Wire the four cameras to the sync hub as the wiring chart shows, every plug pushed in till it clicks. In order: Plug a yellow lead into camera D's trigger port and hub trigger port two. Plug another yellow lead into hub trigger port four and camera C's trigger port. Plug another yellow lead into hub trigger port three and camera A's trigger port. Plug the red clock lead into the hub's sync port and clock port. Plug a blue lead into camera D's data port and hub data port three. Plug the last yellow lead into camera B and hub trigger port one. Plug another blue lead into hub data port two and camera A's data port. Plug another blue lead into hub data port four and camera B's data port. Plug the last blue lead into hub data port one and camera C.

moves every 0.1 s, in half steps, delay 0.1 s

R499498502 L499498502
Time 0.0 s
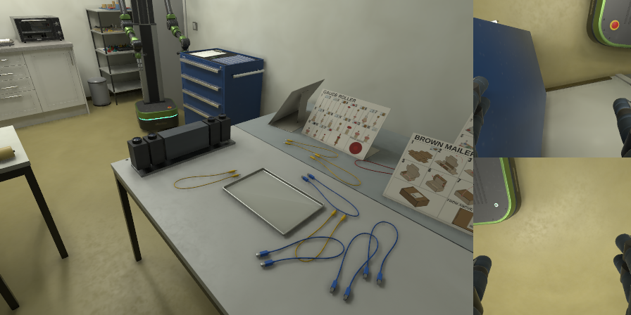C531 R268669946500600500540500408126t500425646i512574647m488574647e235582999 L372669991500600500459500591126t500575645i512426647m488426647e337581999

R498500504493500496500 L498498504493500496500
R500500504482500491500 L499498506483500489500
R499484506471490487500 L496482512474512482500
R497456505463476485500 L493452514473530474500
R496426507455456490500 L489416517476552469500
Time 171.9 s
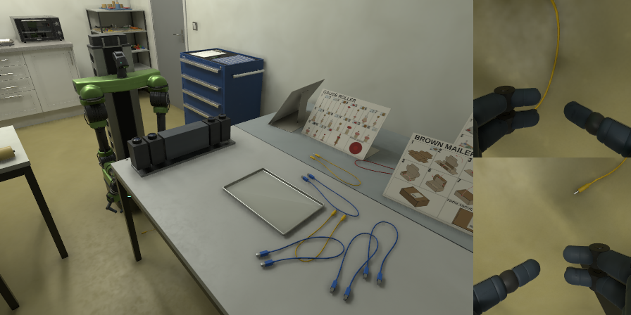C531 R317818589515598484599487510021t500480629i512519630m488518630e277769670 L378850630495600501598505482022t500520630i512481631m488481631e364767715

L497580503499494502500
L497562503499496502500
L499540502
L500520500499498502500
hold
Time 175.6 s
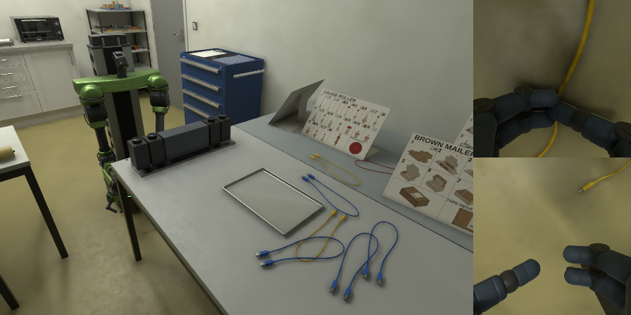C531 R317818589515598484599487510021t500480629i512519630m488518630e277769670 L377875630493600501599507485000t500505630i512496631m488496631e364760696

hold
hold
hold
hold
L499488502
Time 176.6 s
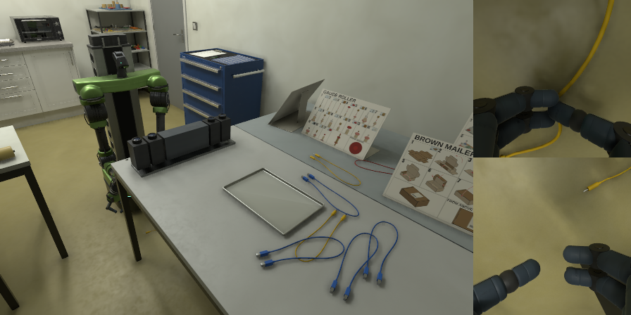C531 R317818589515598484599487510021t500480629i512519630m488518630e277769670 L377867630493600501599507485000t500505630i512497631m488497631e364764705

L517380504
L517378504
L517384504
L516394503
L513410503
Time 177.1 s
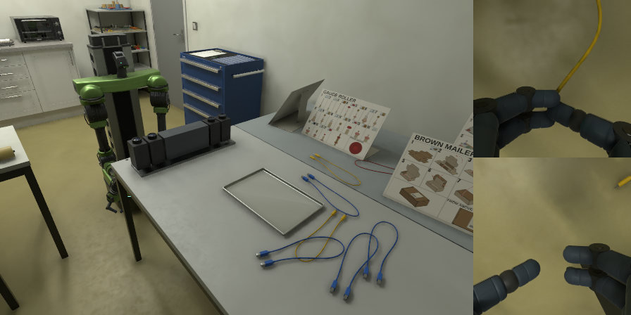C531 R317818589515598484599487510021t500480629i512519630m488518630e277769670 L381839631493600501599507485000t500504629i512498630m488497631e365767718

L510428503
L506454502
hold
hold
hold
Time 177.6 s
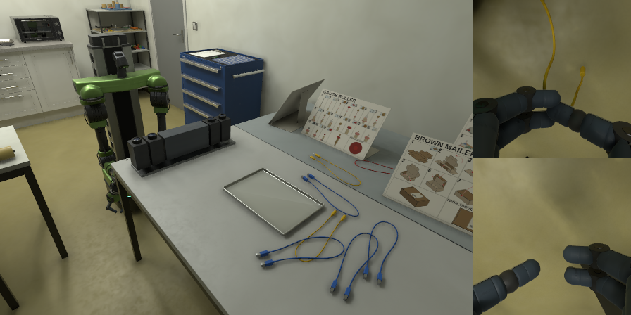C531 R317818589515598484599487510021t500480629i512519630m488518630e277769670 L383828631493600501599507485000t500504629i512499630m488497631e365768720

hold
hold
hold
R499496502 L502498501
R499492502 L502492501
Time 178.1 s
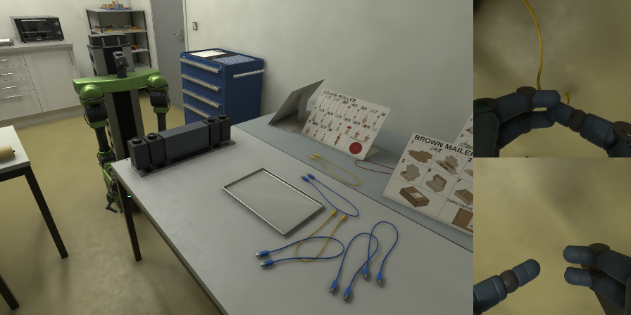C531 R317818589515598484599487510021t500480629i512519630m488518630e277769670 L383828631493600501599507485000t500504629i512499630m488497631e365768719

R499486502e500488500 L500486500e500488500
R500478500e500476500 L500478500e500476500
R500470500e500466500 L500470500e501466498
R500462500e500462500 L500462500e500460500
R500454500e500456500 L500454500e500456500
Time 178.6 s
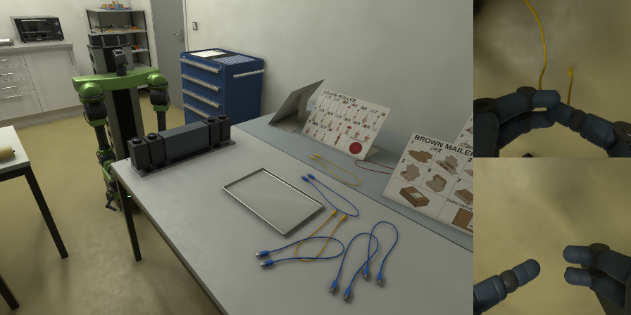C531 R317814589515598484599487510021t500480629i512519630m488518630e277766670 L383824631493600501599507485000t500504629i512499630m488497631e365765719

R500446500e500452500 L500446500e500452500
R500440500e500450500 L499440502e500450500
R500438500e501450498 L499438502e500450500
R500442500e500450500 L499442502e500450500
R499446502e500450500 L500446500e500450500
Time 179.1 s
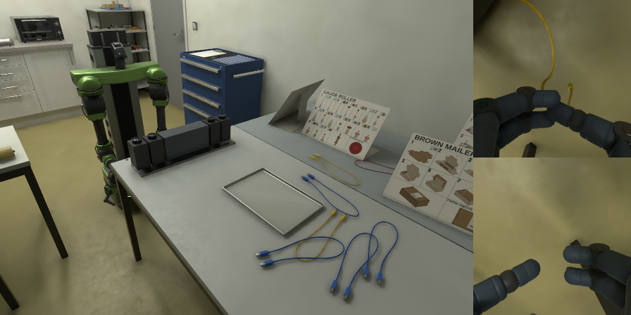C531 R317801589515598484599487510021t500480629i512519630m488518630e277756670 L383811631493600501599507485000t500504629i512499630m488497631e365754720

R499448502e500450500 L500448500e501450498
R500448503e500450500 L500448500e501450498
R502448501e500450500 L500448500e501450498
R500450500e500450500 L500450500e500450500
R500450500e500450500 L500450500e500450500
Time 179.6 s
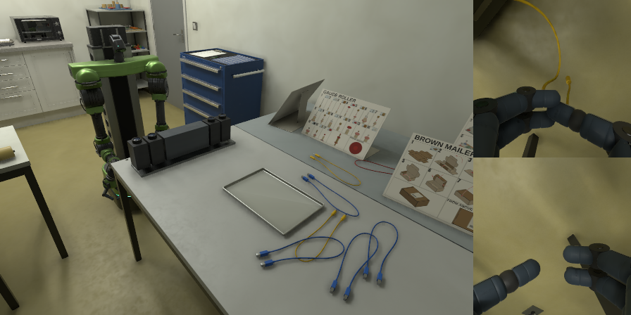C531 R317790589515598484599487510021t500480629i512519630m488518630e277745670 L383800631493600501599507485000t500504629i512499630m488497631e365743719

R500452500e500450500 L502450501e500450500
R500452500e500450500 L502452501e500450500
R500448500e500450500 L500448500e500450500
R499448502e500450500 L499450502e500450500
R499448502e500450500 L499448502e500450500
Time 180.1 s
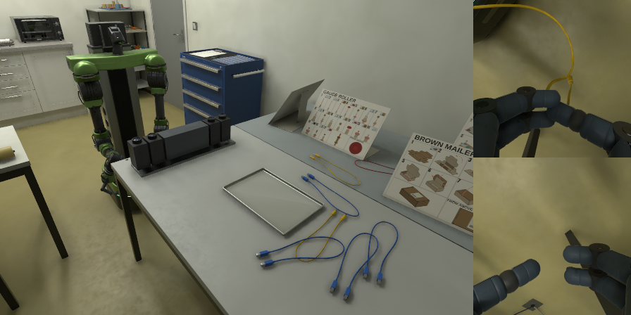C531 R317779589515598484599487510021t500480629i512519630m488518630e277734670 L383789631493600501599507485000t500504629i512499630m488497631e365732719

R499450502e499450502 L499450502e500450500
R500450500e500450500 L500450500e501450498
R502450501e500450500 L500450500e501450498
R502446501e500450500 L500448500e501450498
R500446503e500450500 L500446500e500450500
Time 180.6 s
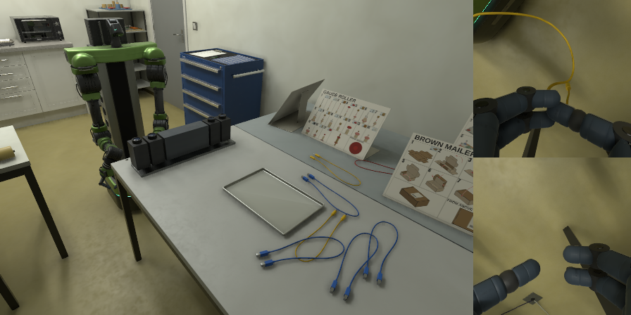C531 R317768589515598484599487510021t500480629i512519630m488518630e277723670 L383778631493600501599507485000t500504629i512499630m488497631e365721719

R499448502e500450500 L499448502e500450500
R499450502e500450500 L500450503e500450500
R500452500e500450500 L500452503e500450500
R500448500e500450500 L502448501e501450498
R500448500e500450500 L500448500e501450498
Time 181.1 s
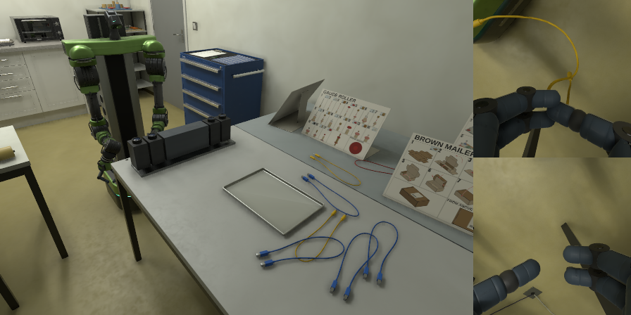C531 R317757589515598484599487510021t500480629i512519630m488518630e277712670 L383767631493600501599507485000t500504629i512499630m488497631e365710720

R500450500e500450500 L500450500e500450497
R499450502e500450500 L499450502e501450498
R499448502e500450500 L499448502e500450500
R500448503e500450500 L499448502e500450500
R502450501e500450500 L500450500e501450498
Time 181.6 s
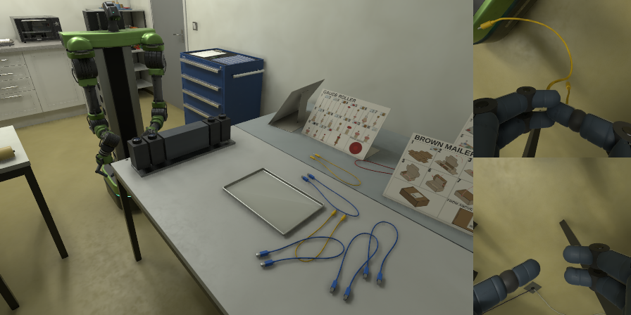C531 R316746589515598484599487510021t500480629i512519630m488518630e277700670 L383756631493600501599507485000t500504629i512499630m488497631e365699720

R502452501e500450500 L500450500e501450498
R500448500e500450500 L500448500e501450498
R499446502e500450500 L500446503e500450500
R499446502e500450500 L500448503e500450500
R499450502e500450500 L500450503e500450500
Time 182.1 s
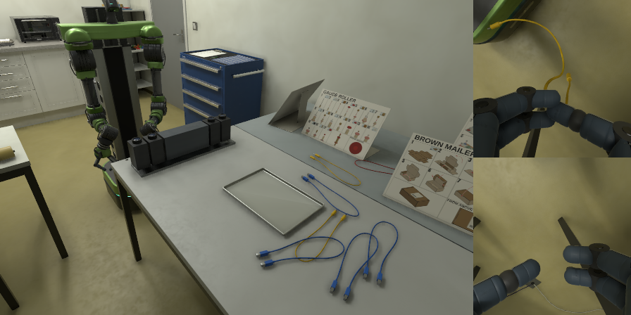C531 R317734589515598484599487510021t500480629i512519630m488518630e277689670 L383745631493600501599507485000t500504629i512499630m488497631e365688720

R500452500e500450500 L500452500e500450497
R500450500e500450500 L500450500e500450497
R500450500e500450500 L500450500e500450497
R500452503e499450502 L499452502e500450500
R500458503e499450502 L499458502e500450500
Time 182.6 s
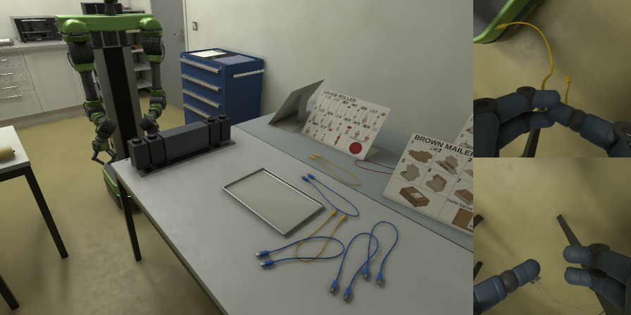C531 R317724589515598484599487510021t500480629i512519630m488518630e277678670 L383734631493600501599507485000t500504629i512499630m488497631e365677719

R500466503e499456502 L499466502e500456500
R499474502e500468500 L500474503e501468498
R499482502e500482500 L502482501e501482498
hold
hold
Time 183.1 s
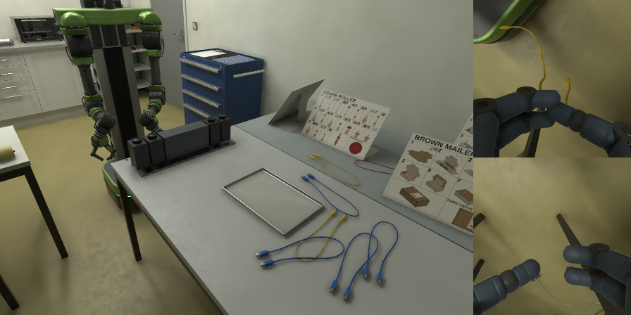C531 R316718589515598484599487510021t500480629i512519630m488518630e277670670 L383728631493600501599507485000t500504629i512499630m488497631e365668720

hold
L499498502
hold
hold
hold
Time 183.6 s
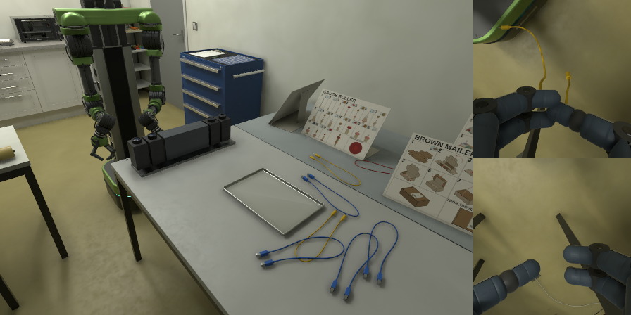C531 R316718589515598484599487510021t500480629i512519630m488518630e277670670 L383728631493600501599507485000t500504629i512499630m488497631e365668719

hold
hold
hold
hold
R500494500 L499494502
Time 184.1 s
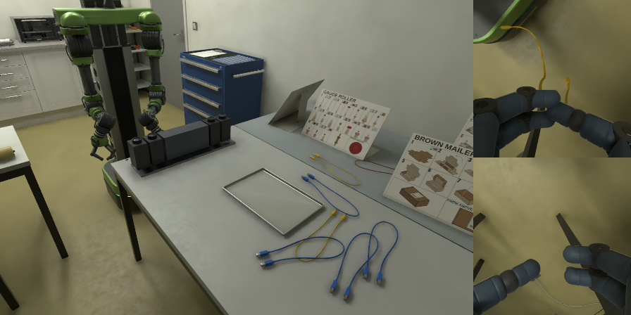C531 R316718589515598484599487510021t500480629i512519630m488518630e277670670 L383728631493600501599507485000t500504629i512499630m488497631e365668720

R500486500e500488500 L499486502e501488498
R502476501e500476500 L499476502e501476498
R500466503e500464500 L500466500e501464498
R500458503e500456500 L502456501e501456498
R499446502e500452500 L502446501e501450498
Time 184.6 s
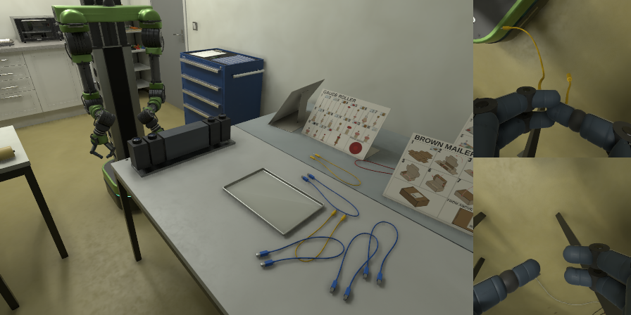C531 R317713589515598484599487510021t500480629i512519630m488518630e277666670 L383723631493600501599507485000t500504629i512499630m488497631e365665720

R499436502e501448498 L500438503e500448500
R499438502e501448498 L499438502e500448500
R499440502e501448498 L499440502e500448500
R499446502e501448498 L500444500e501448498
R500446500e501448498 L500446500e501448498
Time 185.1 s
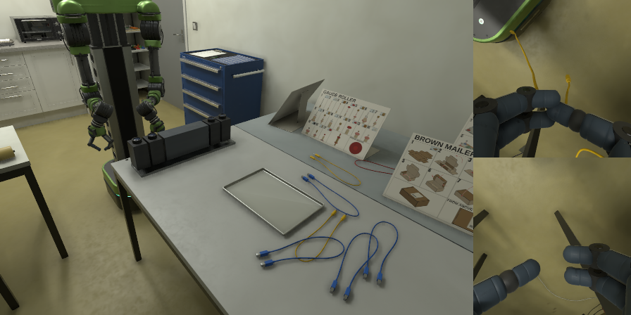C531 R316700589515598484599487510021t500480629i512519630m488518630e277655670 L383711631493600501599507485000t500504629i512499630m488497631e365654720

R502446501e500448500 L500446500e501448498
R502446501e500448500 L499446502e500448500
R500448503e500448500 L500448503e500448500
R499448502e500448500 L500446503e500448500
R499448502e500448500 L500448503e501448498
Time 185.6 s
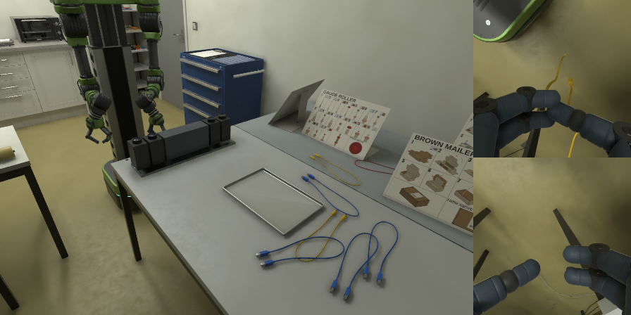C531 R317689589515598484599487510021t500480629i512519630m488518630e277644670 L383699631493600501599507485000t500504629i512499630m488497631e365642720

R499446502e500448500 L499446502e501448498
R500448503e500448500 L499450502e501448498
R500448503e500448500 L499448502e501448498
R500446503e500448500 L500446500e501448498
R499446502e500448500 L500444500e501448498
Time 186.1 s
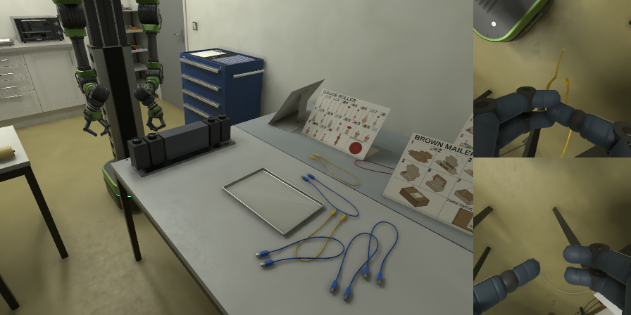C531 R317677589515598484599487510021t500480629i512519630m488518630e277632670 L383688631493600501599507485000t500504629i512499630m488497631e365631720

R499446502e500448500 L500446503e501448498
R499448502e500448500 L500448503e500448500
R500446503e500448500 L500448503e500448500
R500446503e500448500 L499446502e501448498
R500448500e500448500 L499448502e501448498
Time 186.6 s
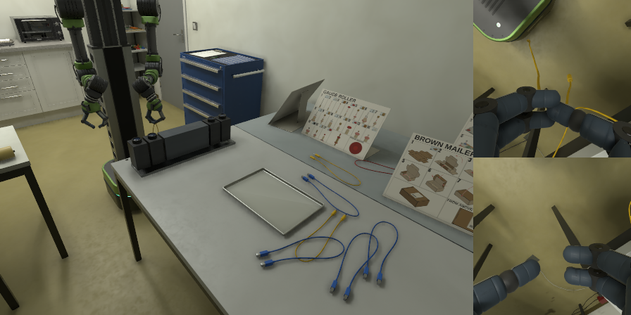C531 R317666589515598484599487510021t500480629i512519630m488518630e277621670 L383676631493600501599507485000t500504629i512499630m488497631e365619720

R500448500e501448498 L499448502e501448498
R499448502e501448498 L500448503e501448498
R500450503e500448500 L500450503e501448498
R500458503e499448502 L500456503e501448498
R500468503e500458500 L499468502e500456497
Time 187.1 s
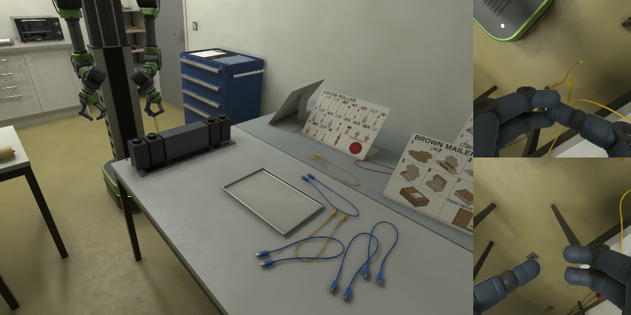C531 R317655589515598484599487510021t500480629i512519630m488518630e277609670 L383665631493600501599507485000t500504629i512499630m488497631e365608720

R499480502e500472500 L499480502e500472497
hold
hold
R500496503
hold
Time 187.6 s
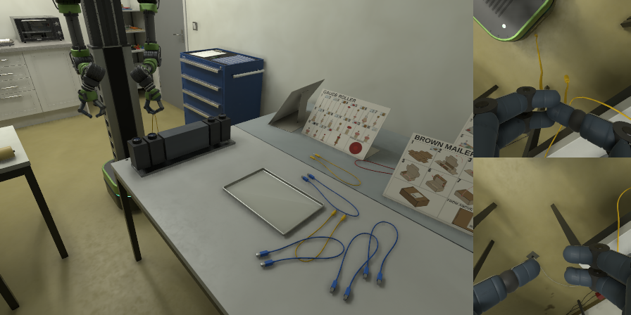C531 R316652589515598484599487510021t500480629i512519630m488518630e277603670 L383662631493600501599507485000t500504629i512499630m488497631e365602720

R500496503
hold
hold
hold
R497498500500502500500 L502496501
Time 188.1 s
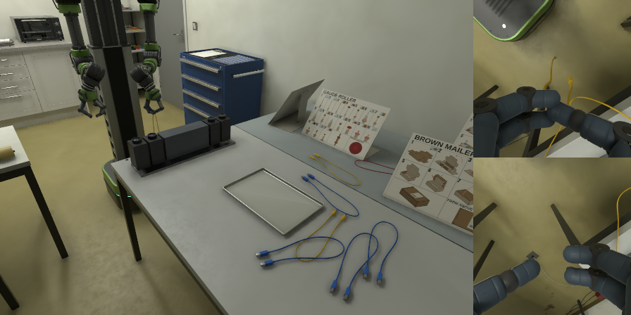C531 R317652589515598484599487510021t500480629i512519630m488518630e277603670 L383662631493600501599507485000t500504629i512499630m488497631e365602720

R485502496500512497500 L500488500497498500500
R468508489499524494500 L498476499
R444516480499542492500 L495462496494496501500
R425524473500560490500 L494450495492496501500
R408532464498576486500 L492440491488494506500
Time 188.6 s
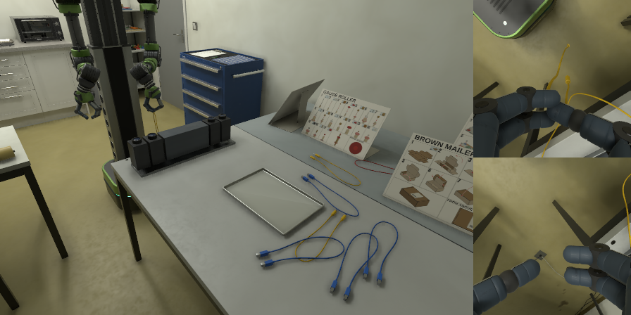C531 R310654586515597481598483493021t500480629i512519630m488518630e277603671 L382657630493600499599507486000t500504629i512499630m488497631e365602720

R396538457497588485500 L493432487485494509500
R391540456494592485500 L493426484480494515500
R391538456492590488500 L491422482477494520500
R400534461490582490500 L488414483473496527500
R411530467491572492500 L484406482472498531500
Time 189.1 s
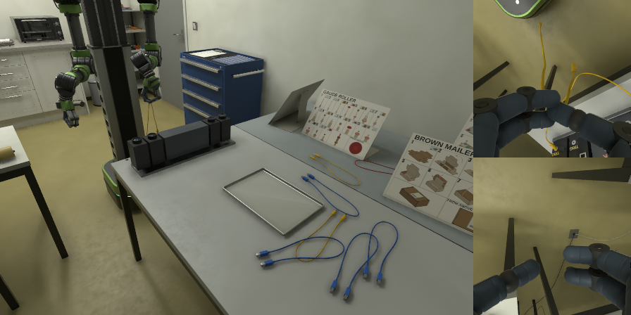C531 R287662576510595469571472436021t500480629i512519630m488518630e278603668 L380642626484597484598515489000t500504629i512499630m488497631e365602722

R429524474492560494500 L484394482472498534500
R444518478493548497500 L482382481471500533500
R466510488494530498500 L481366479468504530500
L478352480464506525500
R496498502 L474340479460512521500
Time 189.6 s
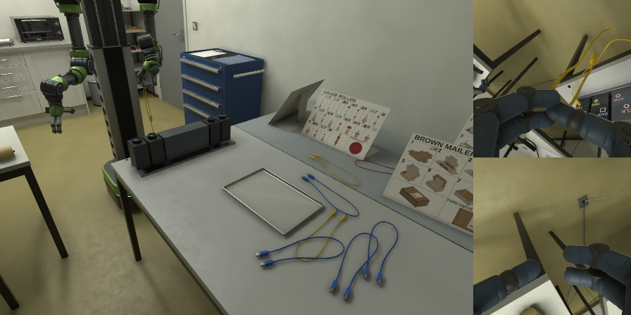C531 R274667571501593462541465416021t500480629i512519630m488518630e279603663 L376616621461585463592535483000t500504629i512499630m488497631e367602721

L468334476457516519500
L459338475457520519500
L453350472459524519500
L450366470465528518500
L451382468471530517500
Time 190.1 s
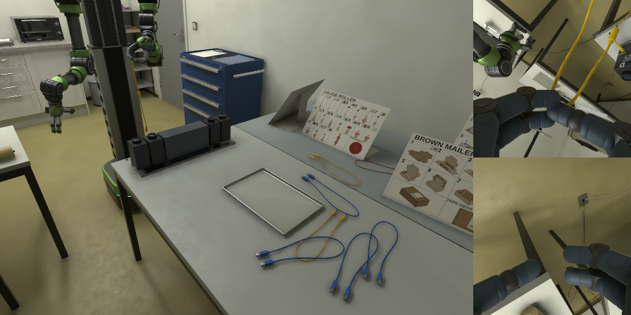C531 R274667571501592462540465416021t500480629i512519630m488518630e279603663 L367581615444564447583539460000t500504629i512499630m488497631e370600713

L453392470475528516500
L454400471477524512500
L453404470478522508500
L450408470482520503500
L446418472484516500500
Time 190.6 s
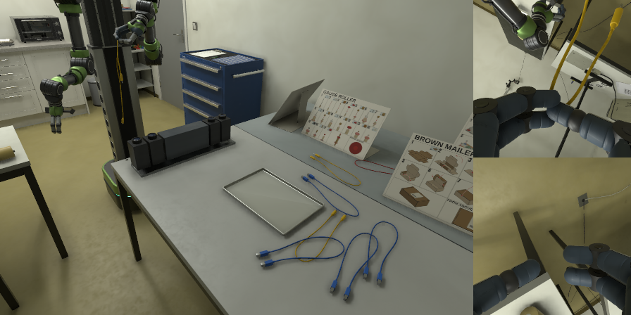C531 R274667571501592462541465416021t500480629i512519630m488518630e279603663 L356558607429548449569536438000t500504629i512499630m488497631e373595698

L444428473487514500500
L443442472490514500500
L446454472493514499500
L450464473497512500500
L456472475499510502500
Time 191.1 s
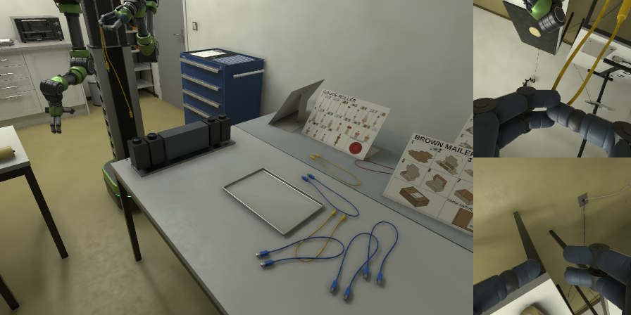C531 R274667571501592462541465416021t500480629i512519630m488518630e279603663 L344544600424545454562531428000t500504629i512499630m488497631e371588685

L464476478499508502500
L471480485500506500500
L483488492
hold
L499498502
